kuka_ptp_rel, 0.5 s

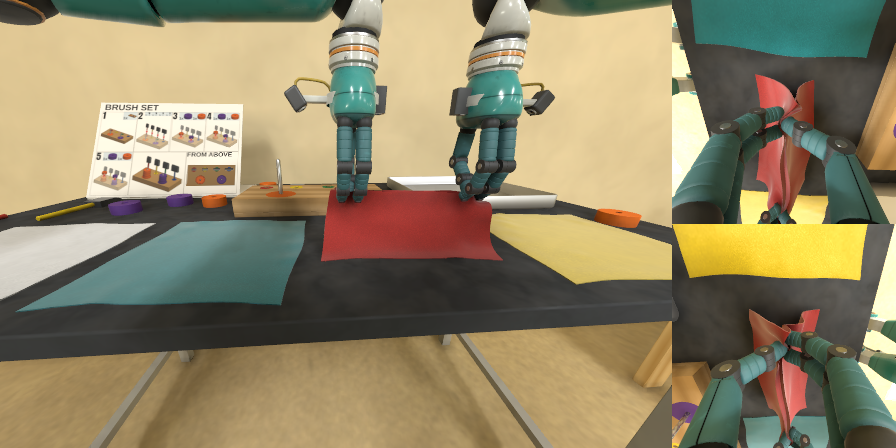R joints 99 64 -63 99 93 -96 -127, 522 -199 85, -2 0 -100, -100 -7 2, 0, tips 0 -5 142, 12 7 144, -12 6 145. L joints 110 32 -67 83 -91 97 77, 510 -19 85, -1 1 -100, 100 5 -1, 0, tips 0 5 143, 12 -8 145, -12 -7 145. Torso joints 404. Base. Head 0 20. Camera 192 0 152, 94 0 -34, 0 -100 0

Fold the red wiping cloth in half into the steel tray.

R: PTP_REL {A1 4.37, A2 0.59, A3 0.98, A4 -1.38, A5 3.54, A6 -3.90, A7 -0.21}
L: PTP_REL {A1 3.60, A2 0.43, A3 2.06, A4 -1.46, A5 3.02, A6 3.49, A7 -0.38}
SET_torso({t1 1.4})
